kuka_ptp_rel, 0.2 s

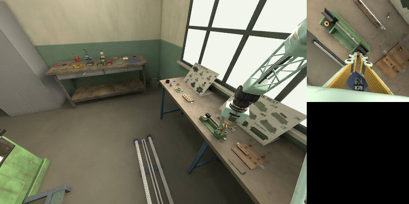R joints -3 36 117 0 27 10, 703 37 76, 0 0 -100, -10 -99 0, 7. Torso joints 147. Base. Camera 55 252 728, 68 38 -63, 49 -87 0

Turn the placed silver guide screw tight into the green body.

PTP_REL {A1 -0.17, A2 0.04, A3 -0.12, A4 -0.08, A5 0.13, A6 11.72}
GRIP(0.0)
